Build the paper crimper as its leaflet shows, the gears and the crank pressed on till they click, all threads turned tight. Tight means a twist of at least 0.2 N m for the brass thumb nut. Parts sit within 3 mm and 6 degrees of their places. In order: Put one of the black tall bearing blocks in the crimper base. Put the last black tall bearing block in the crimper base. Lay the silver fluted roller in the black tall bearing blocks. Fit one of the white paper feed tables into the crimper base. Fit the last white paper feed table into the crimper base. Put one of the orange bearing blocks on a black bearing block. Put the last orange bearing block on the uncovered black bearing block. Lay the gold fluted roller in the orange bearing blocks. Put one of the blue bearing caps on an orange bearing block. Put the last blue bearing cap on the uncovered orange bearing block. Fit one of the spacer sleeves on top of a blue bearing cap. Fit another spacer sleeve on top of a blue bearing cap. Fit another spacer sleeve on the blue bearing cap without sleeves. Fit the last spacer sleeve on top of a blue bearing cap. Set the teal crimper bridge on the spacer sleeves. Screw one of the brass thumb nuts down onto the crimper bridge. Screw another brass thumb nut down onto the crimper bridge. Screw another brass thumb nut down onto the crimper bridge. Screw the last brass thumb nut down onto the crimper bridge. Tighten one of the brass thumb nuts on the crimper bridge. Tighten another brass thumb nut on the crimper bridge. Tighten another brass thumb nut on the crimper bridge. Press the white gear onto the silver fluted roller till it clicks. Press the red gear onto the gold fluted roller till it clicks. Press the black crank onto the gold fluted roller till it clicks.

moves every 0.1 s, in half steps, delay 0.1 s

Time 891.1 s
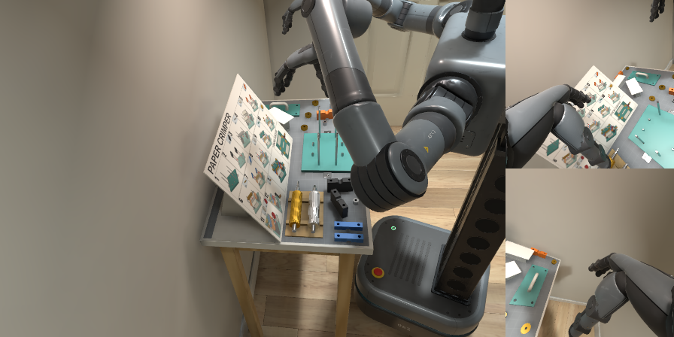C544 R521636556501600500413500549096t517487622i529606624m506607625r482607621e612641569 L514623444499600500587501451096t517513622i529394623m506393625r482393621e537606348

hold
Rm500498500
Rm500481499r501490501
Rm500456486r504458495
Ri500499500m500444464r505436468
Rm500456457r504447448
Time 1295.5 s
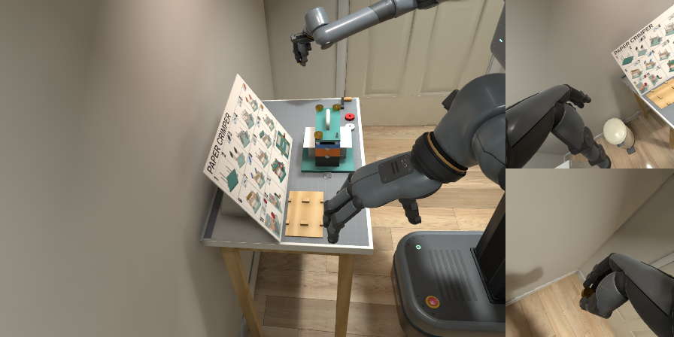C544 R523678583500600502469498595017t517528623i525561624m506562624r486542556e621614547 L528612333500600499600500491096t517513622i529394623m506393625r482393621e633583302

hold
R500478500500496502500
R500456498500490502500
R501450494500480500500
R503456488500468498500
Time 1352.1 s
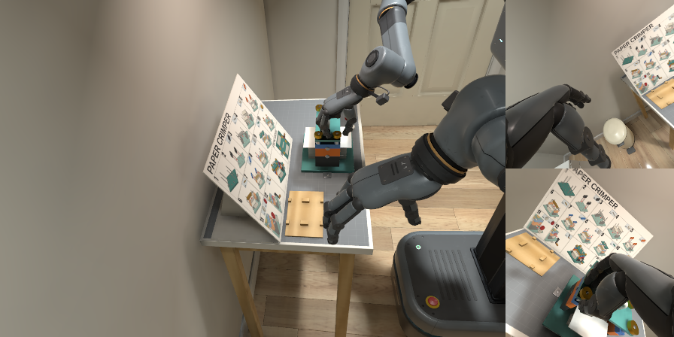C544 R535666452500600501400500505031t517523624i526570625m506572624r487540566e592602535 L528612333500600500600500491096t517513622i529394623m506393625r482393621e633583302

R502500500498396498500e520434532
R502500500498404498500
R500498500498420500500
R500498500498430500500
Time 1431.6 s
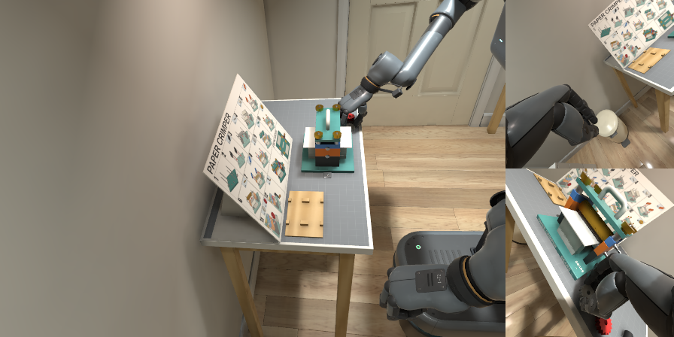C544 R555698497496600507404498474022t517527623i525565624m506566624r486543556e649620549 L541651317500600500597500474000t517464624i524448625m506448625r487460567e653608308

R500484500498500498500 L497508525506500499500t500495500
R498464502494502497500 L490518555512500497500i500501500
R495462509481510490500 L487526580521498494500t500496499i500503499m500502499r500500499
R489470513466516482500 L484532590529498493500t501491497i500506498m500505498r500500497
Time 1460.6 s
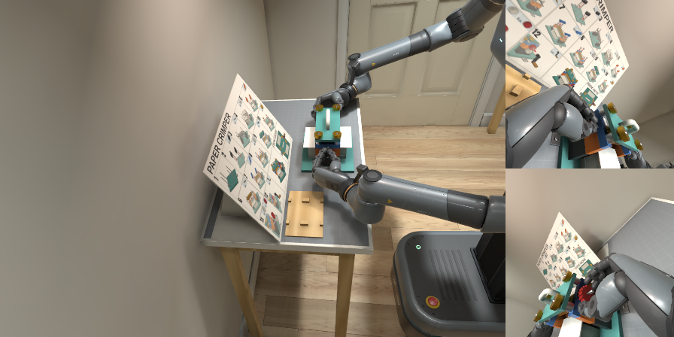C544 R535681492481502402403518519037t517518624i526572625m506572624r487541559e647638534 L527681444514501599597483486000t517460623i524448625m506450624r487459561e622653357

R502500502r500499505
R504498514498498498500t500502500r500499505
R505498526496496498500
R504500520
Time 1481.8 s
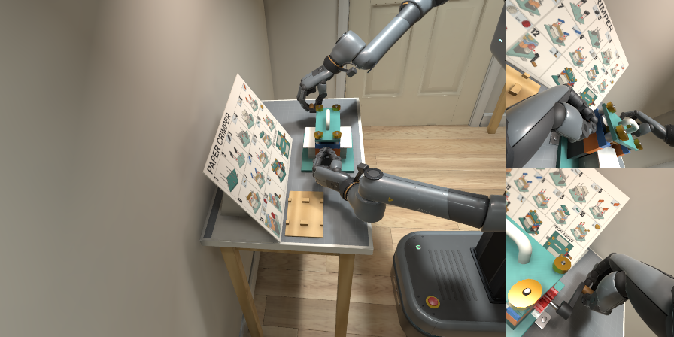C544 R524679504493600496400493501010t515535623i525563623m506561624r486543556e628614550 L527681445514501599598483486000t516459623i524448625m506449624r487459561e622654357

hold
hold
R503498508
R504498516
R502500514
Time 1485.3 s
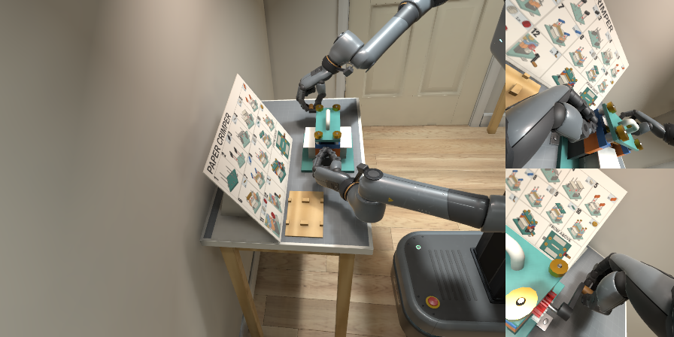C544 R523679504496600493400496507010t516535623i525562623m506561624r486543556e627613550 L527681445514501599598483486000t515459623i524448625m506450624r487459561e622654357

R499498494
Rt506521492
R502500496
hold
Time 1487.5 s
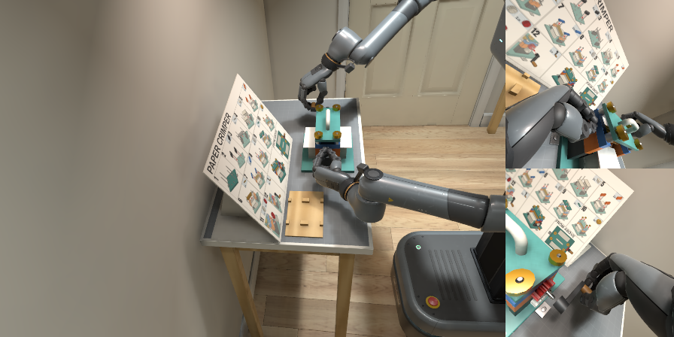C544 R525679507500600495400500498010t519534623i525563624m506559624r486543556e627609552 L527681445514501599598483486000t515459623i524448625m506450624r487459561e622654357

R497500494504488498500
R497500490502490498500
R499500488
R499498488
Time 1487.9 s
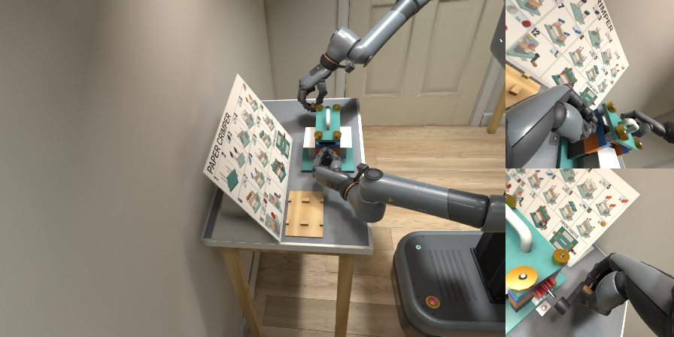C544 R525679506502600497400501491010t518534623i525563623m506560624r486543556e625609551 L527681445514501599598483486000t515459623i524448625m506450624r487459561e622654357

R499498488
R499500492
R500500496
hold
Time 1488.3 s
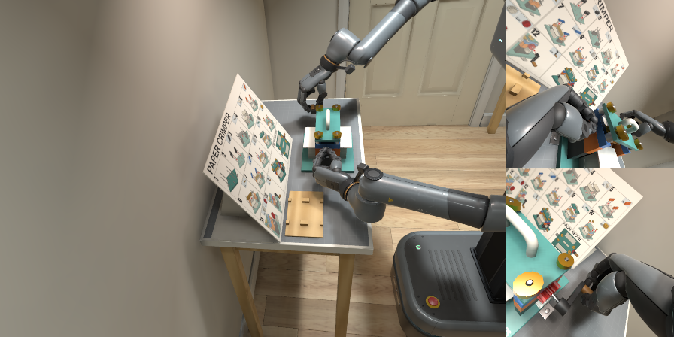C544 R524679504502600497400501491010t517534623i525563623m506560624r486543556e625610551 L527681445514501599598483486000t515459623i524448625m506449624r487459561e622654357

hold
R503498510
R504498518e505484508
R502500516
hold
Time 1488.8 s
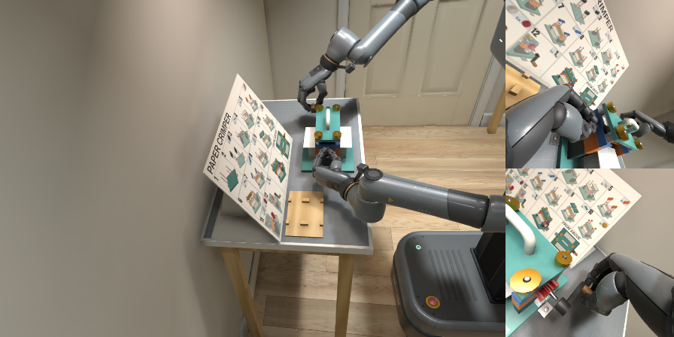C544 R525679506502600497400501491010t517534623i525563623m506560624r486543556e625607552 L527681445514501599598483486000t515459623i524448625m506449624r487459561e622654357

hold
hold
R502498498500504504500
R501498494499508506500
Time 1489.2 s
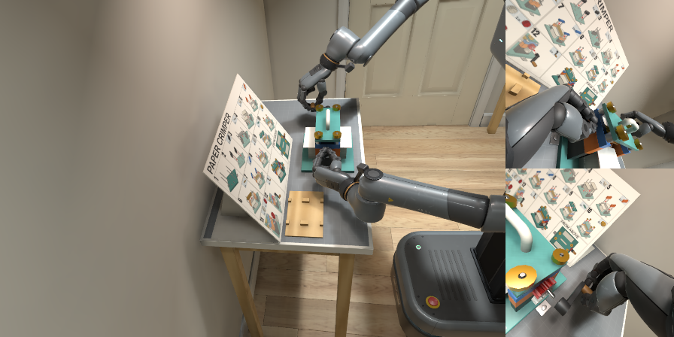C544 R525679507502600497400501491010t517534623i525563623m506560624r486543556e625607552 L527681445514501599598483486000t515459623i524448625m506449624r487459561e622654357

R501498492
R499500490
R497500490
R497500490t501521493m500488494
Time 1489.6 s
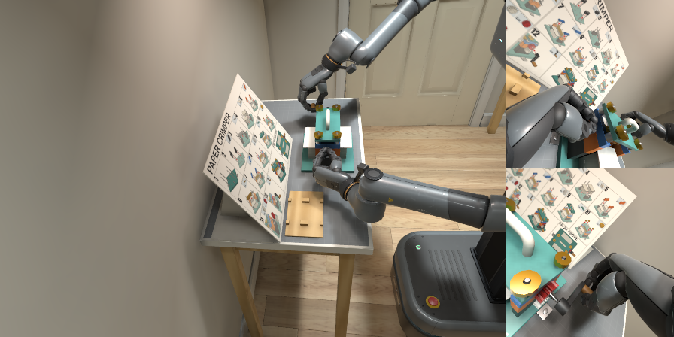C544 R525679505499600496400498494010t517534623i525563623m506560624r486543556e626609551 L527681445514501599598483486000t515459623i524448625m506449624r487459561e622654357

hold
hold
hold
R503500510
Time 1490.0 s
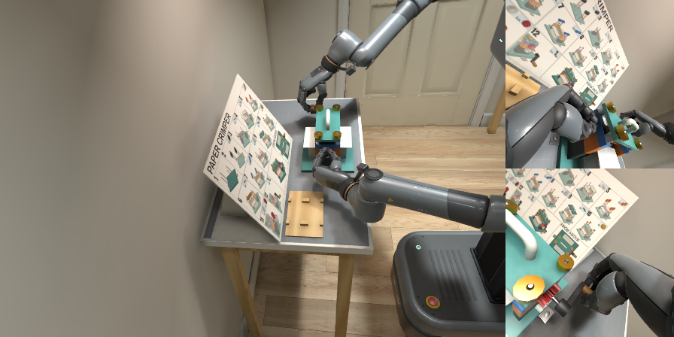C544 R524679504499600496400499495010t517534623i525563623m506560624r486543556e626610551 L527681445514501599598483486000t515459623i524448625m506449624r487459561e622654357

R504500518
R504500514
R501498506
hold
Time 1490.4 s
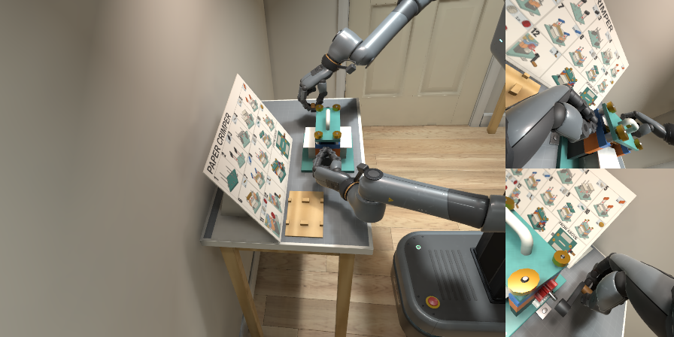C544 R525679506499600496400499495010t517534623i525563623m506560624r486543556e627609552 L527681445514501599598483486000t515459623i524448625m506449624r487459561e622654357

hold
R500500498502506500500
R502500496506510497500
R501500492
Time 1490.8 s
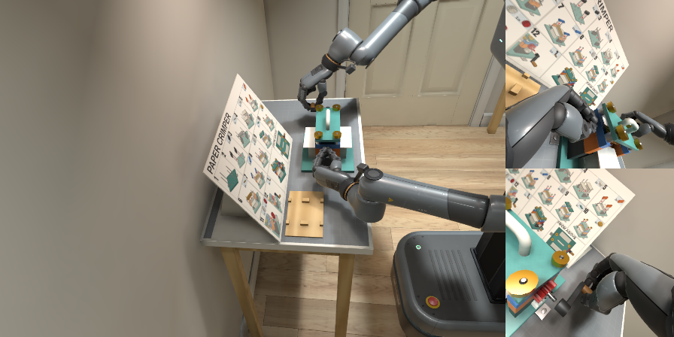C544 R525679506500600498400499498010t517534623i525563623m506560624r486543556e626610551 L527681445514501599598483486000t515459623i524448625m506449624r487459561e622654357

R499498490
R499500488
R499500490
R499500494
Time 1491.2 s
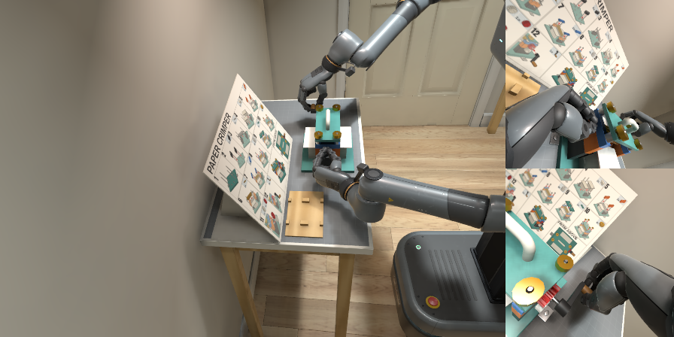C544 R525679504500600498400500499010t517534623i525563623m506560624r486543556e625611550 L527681445514501599598483486000t515459623i524448625m506449624r487459561e622654357

hold
hold
hold
R499500494
R499500490
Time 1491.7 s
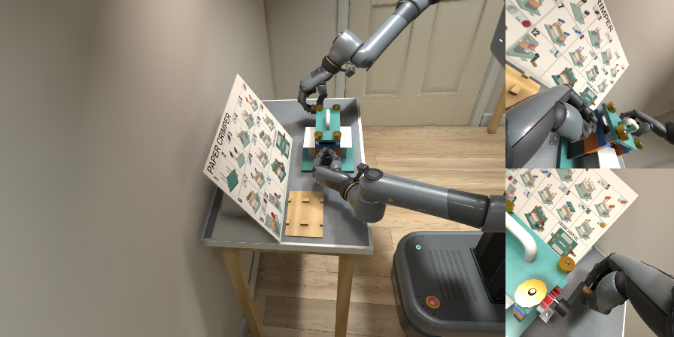C544 R524679503500600499400500499010t517534623i525563623m506560624r486543556e625611550 L527681445514501599598483486000t515459623i524448625m506449624r487459561e622654357

R497500488
R497498490500500502500
R499498494
hold
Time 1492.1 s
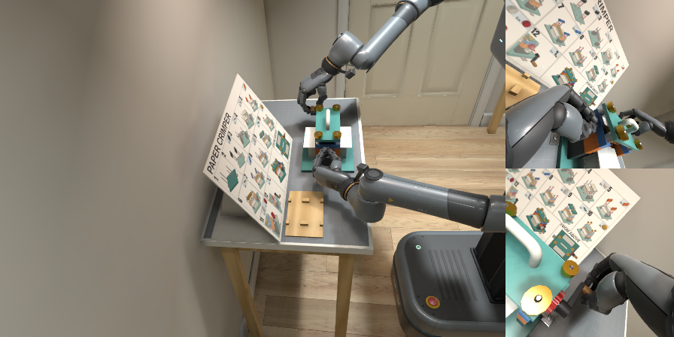C544 R524679501499600499400499499010t516534623i525563623m506560624r486543556e624613549 L527681445514501599598483486000t515459623i524448625m506449624r487459561e622654357

R500500498
hold
R500502498500500498500t501519493i500495499m500489495 Lt501491497i499506498m500505498r500500501
R498508500499500490500t501514495i500497500m500491496 Lt503478491i499513495m500511494
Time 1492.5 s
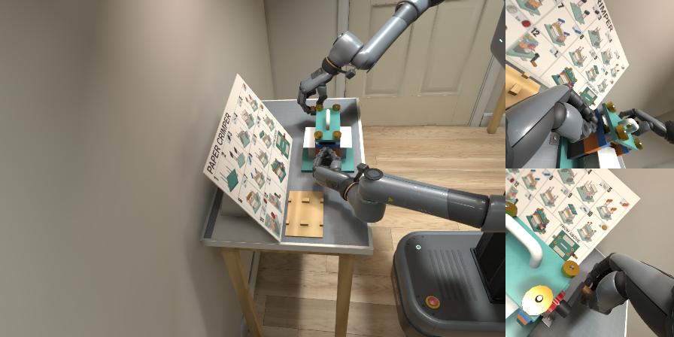C544 R524679501499600499400499499010t516534623i525563623m506560624r486543556e624613549 L527681445514501599598483486000t515459623i524448625m506449624r487459561e622654357

R496514500498500480500t500511496i500498500m500492496 Lt504472486i499516493m500514492r500500498
R496516500497500476500t500509497i501499499m500493496 Lt504474487i499517493m500515492
R498516500497500476500t500508498i501499500m500493497 Lt504482492i499513495m500511494
R500516500495500476500t501507498i501500500 Lt503489496i499509496m500508496r500499497
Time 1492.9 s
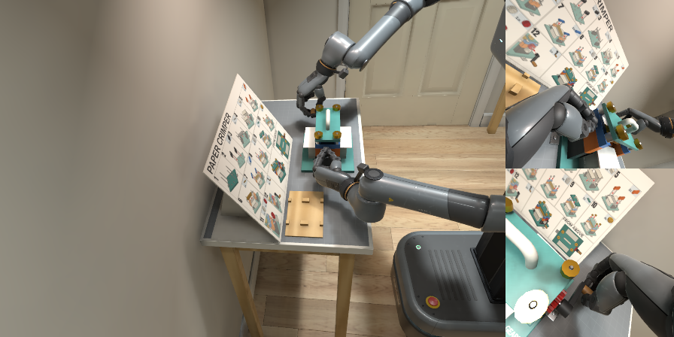C544 R524682501513599497401513499012t516534623i525564623m506561624r486543556e619612548 L527681445514501599598483486000t515456622i524450625m506451624r487459559e622654357

R500516500495500476500t501506498m500493497 Lt502496499i500505498m500502498r500499498
R502516498497500476500m500493497 Lt502494498i500503498r500499500
R504516498498500478500t500505499 Lt502492497i500504498r500500502
R504516500498500478500m500494497 Lt502489496i500506497m500504497
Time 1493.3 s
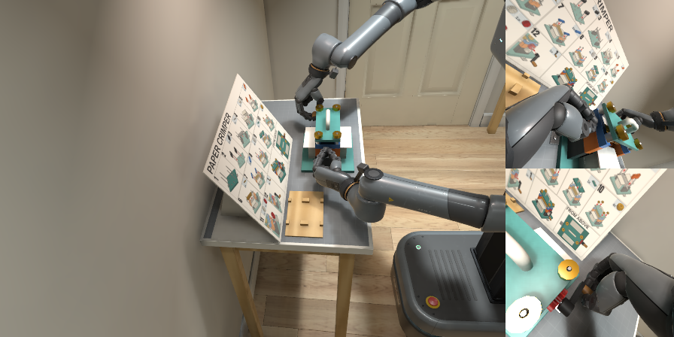C544 R525685501531595494405531498012t516534623i525565624m506561625r486543556e613612545 L527681445514501599598483486000t516458623i524449625m506450624r487458558e622654357

R506516499497500476500i501500500 Lt502489496i499507497m500505497r500501500
R506514499497500476500t501505499 Lt503488496i499508497m500506497r500500499
R506514499497500476500 Lt503487495
R510514497495500476500 Lt503486495i499509497m500507497
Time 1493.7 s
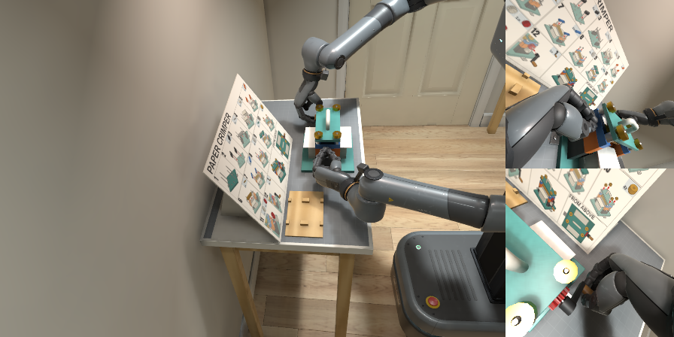C544 R527688501549587491413549497013t517534623i525565624m506562625r486543556e606613541 L527681445514501599598483486000t516457622i524448625m506450624r487458558e622654357

R510512497496500478500 Lt503486494i499510496m500507496
R510510497498500478500 Lt503485494r500500501
R512510497497500476500e471498479 Lt502490496i499510497m500508497
R512510497497500476500 Lt502495498i499507498m500505498
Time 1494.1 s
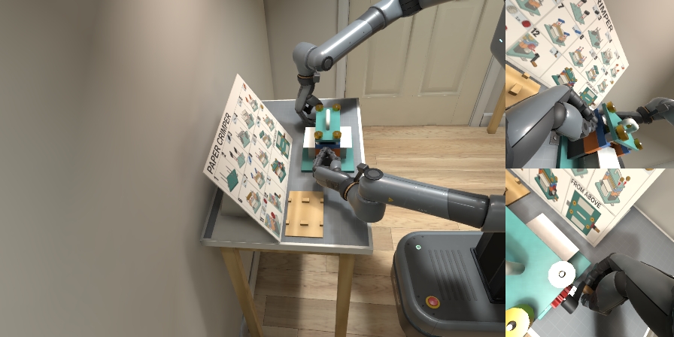C544 R530690500562578489421562496013t517534623i525565624m506562625r486543556e602613538 L527681445514501599598483486000t516456622i524449625m506451624r487458559e622654357

R512508497498500478500 Lt502497499i500505498m500502499r500501501
R512506497498500478500 Lt501497499i500503499m500500499r500501502
R514506498497500476500 Li500501499r500501503
R514504496497500476500 Lt502495499i500501499m500501499
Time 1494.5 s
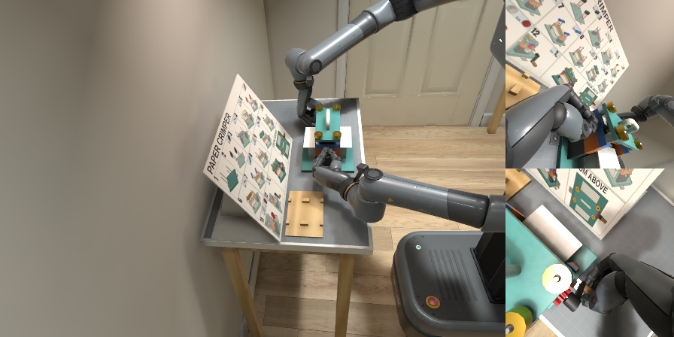C544 R533691500574565487434574494013t517534623i525565624m506562625r486543556e596614533 L527681445514501599598483486000t516459623i524450625m506451624r487459560e622654357

R514504496496500478500 Lt502493498i500503499
R508500497499500488500 Li500503498m500503498
R504498500500498496500 Lr500500499
Lt502492497i500503498
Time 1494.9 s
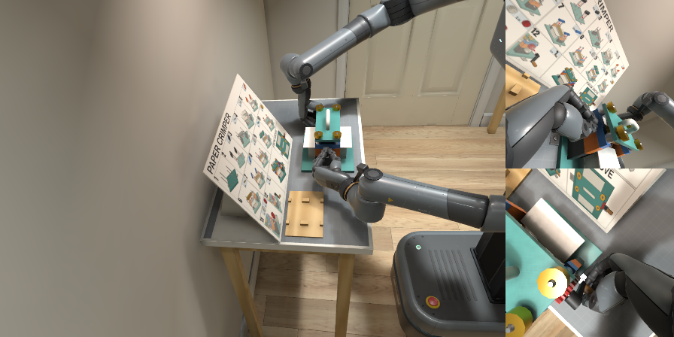C544 R535692499582555486444582492013t517534623i525566624m506562625r486543556e592615527 L527681445514501599598483486000t516459623i524451624m506451624r487459562e622654357

Lt502491497i500503498r500500498
R500500498t500503499m500495498 Lt502489496i500504498m500503498r500499498
Rt500501500m500498499 Lt503488496i500505498m500504498r500499498
Rt500499500i500501500m500501500 Lr500499498
Rt500499500i500502500m500501500
Rt500498500i500503500m500502500 Lt503489496i500504498
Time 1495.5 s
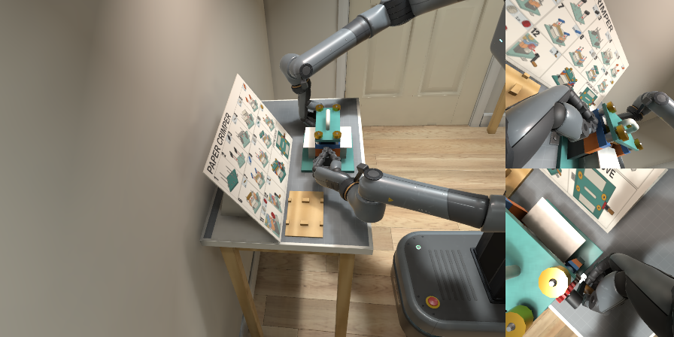C544 R535692499582555486444582492015t517533623i525566624m506563625r486543556e592615527 L527681445514501599598483486000t515459623i524451624m506451624r487458559e622654357

Rt500497500i500503500m500502500
Rt500496500i500503500m500504500
Rt500496500i500501500
Rt500495500m500503499r500499505
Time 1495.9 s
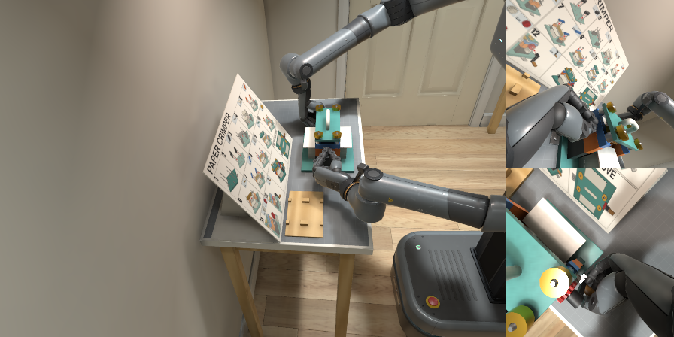C544 R535692499582555486444582492022t517530623i526570624m506567625r486543556e592615527 L527681445514501599598483486000t515459623i524451624m506451624r487458558e622654357

Ri500498500r500497506 Li500504498
R498498502t500497500r500498507 Li500504498
R483488512500502500500r500499505 Li500504498
R470478521496504502500r500500504 Li500504498
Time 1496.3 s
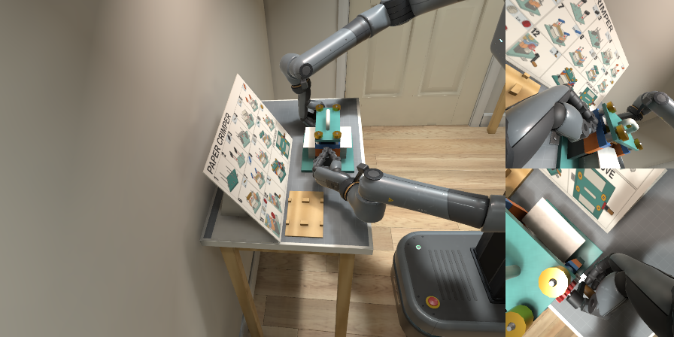C544 R534691500582555485444582492026t517526623i525568624m506568624r487540564e591614527 L527681445514501599598483486000t515459623i524451624m506451624r487458558e622654357

R472476523483514508500r500500503 Li500504498
R487482524469526514500 Lt503487496i500505498
R499486524462532516500 Lt503485494i500506497m500506497
R503486524458534519500 Lt504483493i499507496m500507496
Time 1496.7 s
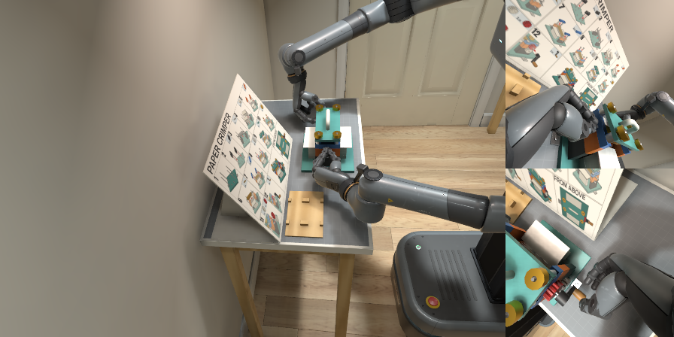C544 R530687504575557466437576488026t517526623i525568624m506569624r487540566e593614529 L527681445514501599598483486000t515459623i524451624m506451624r487458558e622654357

R506486519458536521500 Lm500506496
R510486517460536521500 Lm500506496
R514488517460536523500e577514540 Lt503487495i500505497m500504497
R518490514458536523500e578516531 Lt503486495i500505497m500505497
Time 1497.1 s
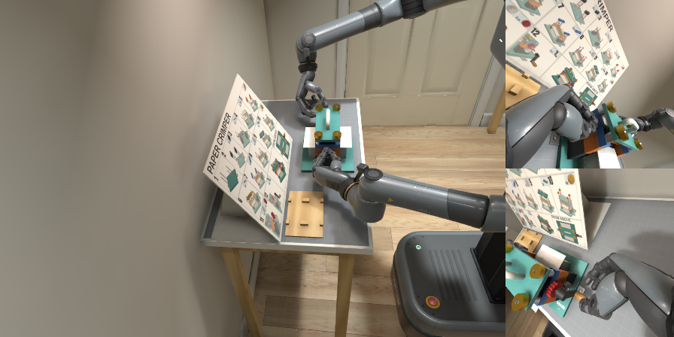C544 R531684507550550429420558485026t517526623i525568624m506569624r487540566e612617542 L527681445514501599598483486000t515458623i524451624m506451623r487458558e622653357

R521492510458536523500 Lt504483493i499507496m500506496
R521494506460536525500 Lt504480492i499509496m500508496
R523494504462534524500 Lt505477490i499510495m500509495
R522496500460534525500 Lt505475488i499511494m500510494
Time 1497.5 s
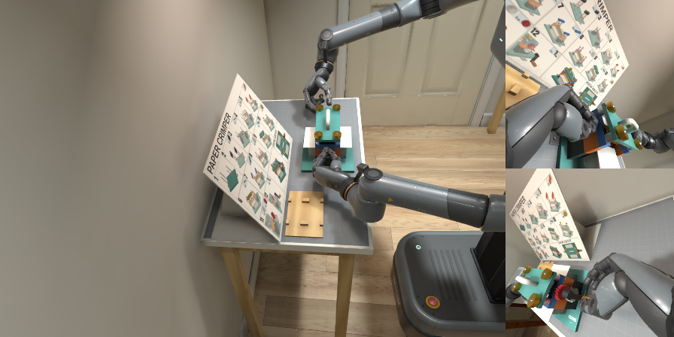C544 R533682508524535409409542492026t517526623i525568624m506569624r487540566e625621545 L527681445514501599598483486000t515458623i524452624m506451623r487458558e622653357

R521498492461536527500 Lt505477490i499510495m500509495
R519500488463534526500 Lt503483492i499507496m500506496r500499498
R515504486467532526500
R508504483472526521500 Lt502492496i500505498m500503498r500499498
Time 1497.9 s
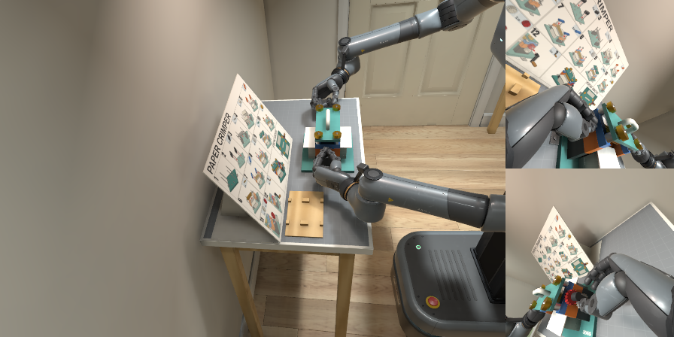C544 R537680506492508401403521510026t517526623i525568624m506569624r487540566e644634538 L527681445514501599598483486000t515456622i524449624m506451623r486457557e622653357

R502504478483516512500 Lt501500499i500501499m500499500r500499498
R497502474 Lt500502500i500499500m500498501r500500499
R498500482 Lr500501502
Lt500501500r500502504
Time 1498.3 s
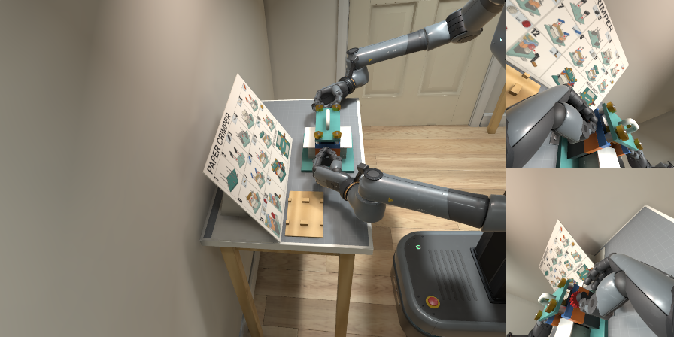C544 R537680502484500401403516516026t517526623i525568624m506569624r487540566e647639533 L527681445514501599598483486000t516458622i524448624m506449624r486457555e622653357

hold
Lr500501503
Rt500502500i500499500m500498500 Lt500499500
Rt500504500i500497500m500496500 Li500501500
Lm500501500r500500501
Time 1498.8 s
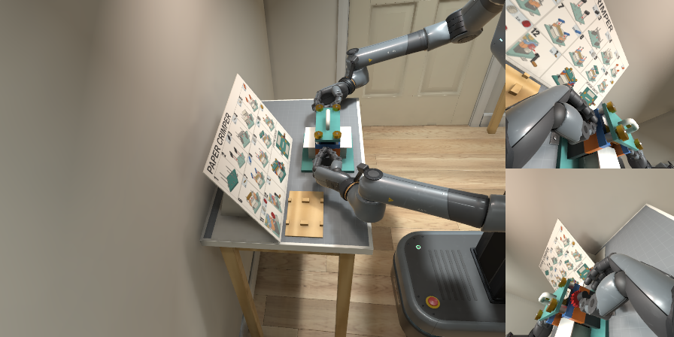C544 R537680502484500401403517515025t517526623i525568624m506568624r487540566e647639533 L527681445514501599598483486000t516459622i524448625m506449624r487459560e622653357

Rt500504500i500497500m500496500
Rt500503500i500497500m500496500
Rt500503500i500497500m500496500 Li500502500
Rt500503500i500497500m500496500 Lt500498500
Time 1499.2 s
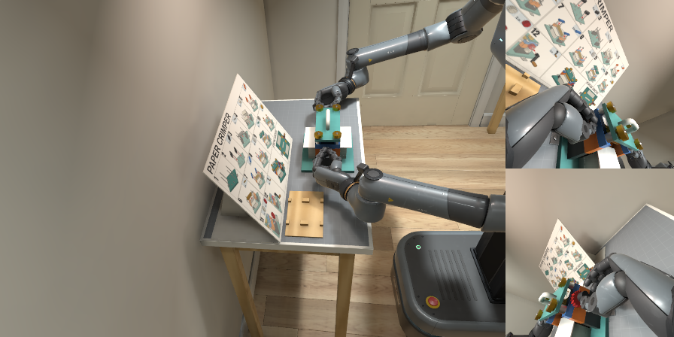C544 R537681502485500401403517515017t517530623i525564624m506563624r487540566e647639533 L527681445514501599598483486000t516459622i524448625m506449625r487459561e622653357

Rt500503500i500497500m500496500 Li500502499
Rt500503500i500497500m500496500
Rt500503500i500496500m500496500 Lm500501499
Rt500503500i500496500m500496500
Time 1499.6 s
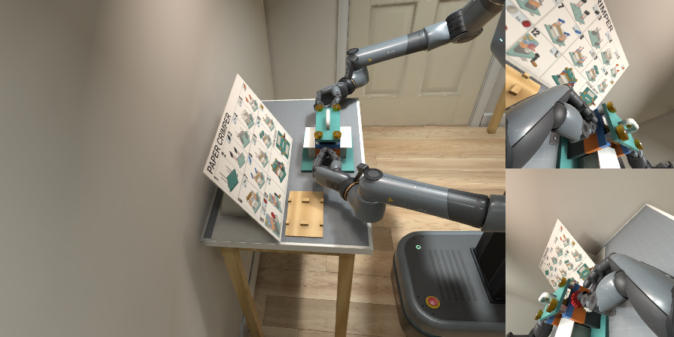C544 R537680502485500401403517515008t517534623i525560624m506558624r487540566e647639533 L527681445514501599598483486000t515459623i524448625m506449625r487459561e622653357

Rt500503500i500496500m500496500
Rt500503500i500496500m500496500 Lm500502500
Rt500503500i500496500m500496500
Rt500504500i500496500
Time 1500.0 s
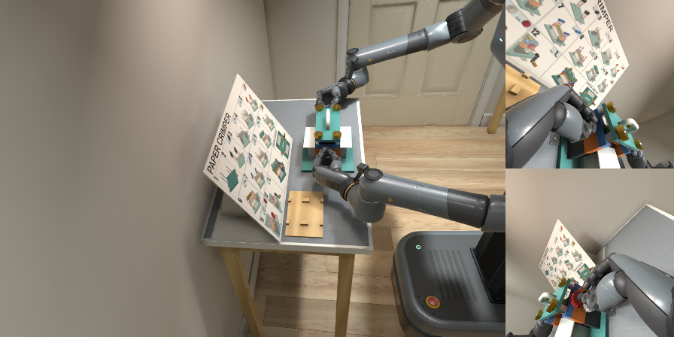C544 R537680502485500401403517515001t517537623i524556624m506554624r487540566e647639533 L527681445514501599598483486000t515459623i524448625m506449624r487459561e622653357

Ri500496500 Lm500502499
R500500498i500498500m500501500
R499500492t501508497i500496498m500496498r500500499 L501500506i500503500
R498500486t502520492i499490496m500490495r500500497 L502500514
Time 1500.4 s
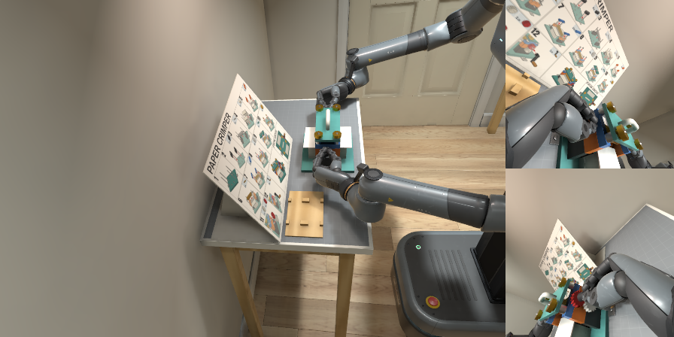C544 R537681501484500401403517515000t517540624i524553625m506552624r487540566e647639533 L527681445514501599598483486000t515459623i524448625m506450625r487459561e622653358

R498500484t503523490i499488495m500488494 L502500516t501493498i500505498m500504498
R498500486t503520491i499489495r500500497 L504500522t503481493i499509496m500509495
R498500480t503520491m500492495r500500497 L505500528t505469485i499516492m500514491r500500499
R497500474t503521490i499489495 L508500533502502500500t506468483i498519491m500517490r500499497
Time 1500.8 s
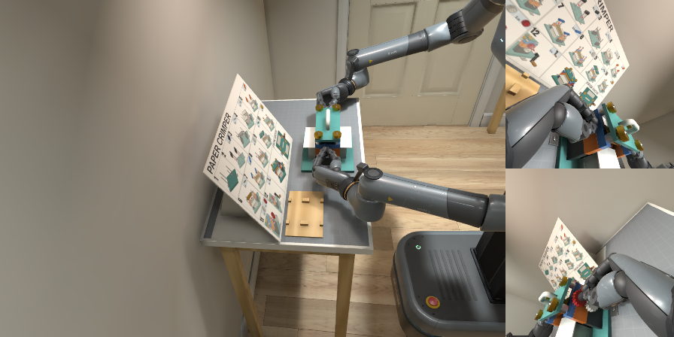C544 R536681500484501401403517516000t517543622i524552624m506548623r487541563e647639533 L527681445513501599598483487000t515459623i524450624m506451624r487459561e622653358

R494500468t503522490i499488495m500492495r500500497 L507500542t506468483i498519491
R494502464i499487495m500491495e496504498 L507500545
R496504502500500500500t504523489r500501498 L496502502500500500500r500499498
Rt504524488i499486494m500490494r500501498
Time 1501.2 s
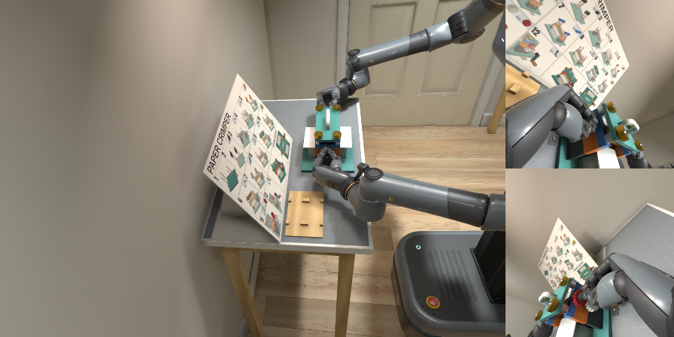C544 R536680499483501401403517517000t517543622i524552624m506548623r487541560e647639533 L527681445513501599598483487000t515457622i524451624m506453624r487458558e622654358

Rt504525487
Rt504526487i499485493m500489493r500501499 Lt504479490i499511494m500508494
Rt504526486r500501499 Lt505478490r500501501
R500498498t505527486i499484492m500488493 L502498502t505477489i499512494
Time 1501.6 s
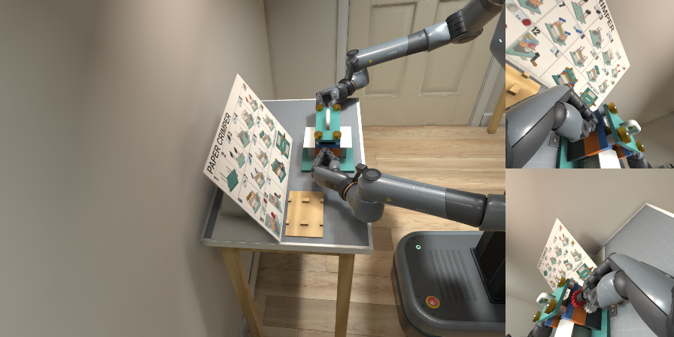C544 R536681500483501401403517517000t516545622i524552625m506548623r487542558e647639533 L526681446513501599598483487000t515457622i524450624m506452624r486457557e622654359

Rr500501499 Lt506471485i499516492m500513492r500501500
R502498500498498500500t504521489i499489494m500493495r500499500 L504498500t504479489i499512494m500509494r500499498
R504496502498496500500t501503496i500501498m500505499r500499504 L506496495500502500500t503487494i499508497m500505497
R504494504t500485501i501514501m500518502r500497507 L505496493t501495497i500503498m500501499r500499498
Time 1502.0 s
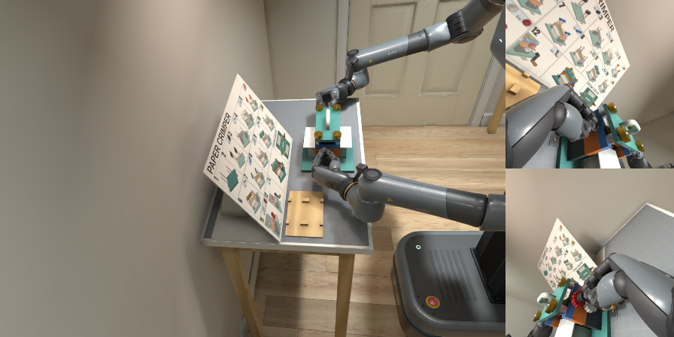C544 R536681500484501401403517516000t516545622i524552624m506548623r486543557e647639533 L527681445513501599598483487000t516456622i524449624m506451624r486458557e622654358

Rt499479501i502517501m500519502r500498507 Lt500503500i500499500m500498501r500499498
Rm500517503r500500506 Lm500498501r500500501
Rt499489501i501507500m500508501r500500503 Lr500501503
Rt500496501 Lr500502504
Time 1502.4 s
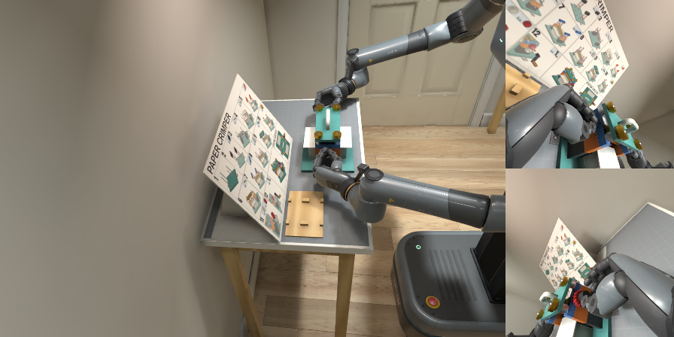C544 R536680500485500401403517515023t516528622i525568625m506566625r487540565e647639533 L527681445514501599598483486000t516458622i524448624m506449624r486457555e623654357

Ri500499500 L500500500r500502504
Rt501500500m500499499 Lr500501503
R500508502t501501500m500499500 Li500501500
R500522502
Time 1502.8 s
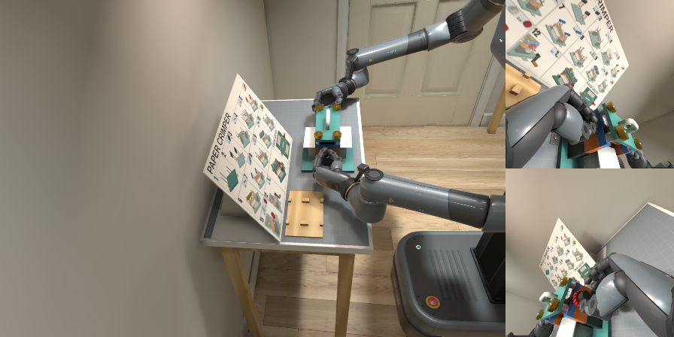C544 R536680500485500401403517515029t516524623i526569625m506569625r487540566e647639533 L527681445514501599598483486000t516459622i524448625m506449625r487459560e623654357

R498528500498500500500i500499500m500499500 Lt500499500m500501500r500500501
R497524494
R499514488 L500500502i500501500
R498506482 Li500502500
